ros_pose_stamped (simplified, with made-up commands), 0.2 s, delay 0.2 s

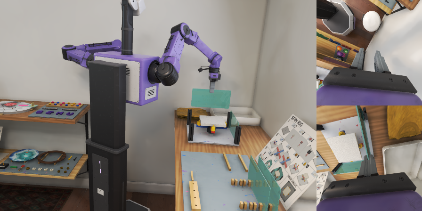R 544 -324 259, -1 0 -100, 88 47 -1, 2. L 393 351 293, 0 0 -100, 71 71 0, 33. Base. Camera -1137 -929 666, 82 49 -29, 53 -85 5
right_pose: {position: {x: 0.5444, y: -0.3238, z: 0.2590}, orientation: {x: -0.516, y: -0.856, z: 0.004, w: 0.002}}
right_gripper: {position: 0.0021}
left_pose: {position: {x: 0.3933, y: 0.3506, z: 0.2926}, orientation: {x: -0.383, y: -0.924, z: -0.002, w: 0.000}}
left_gripper: {position: 0.0333}
base: {forward: 0.0000, left: 0.0000, turn_left: 0.000}

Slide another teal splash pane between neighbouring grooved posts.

right_pose: {position: {x: 0.5437, y: -0.3235, z: 0.2525}, orientation: {x: -0.516, y: -0.857, z: 0.003, w: 0.001}}
right_gripper: {position: 0.0001}
left_pose: {position: {x: 0.3926, y: 0.3506, z: 0.2928}, orientation: {x: -0.383, y: -0.924, z: -0.002, w: 0.000}}
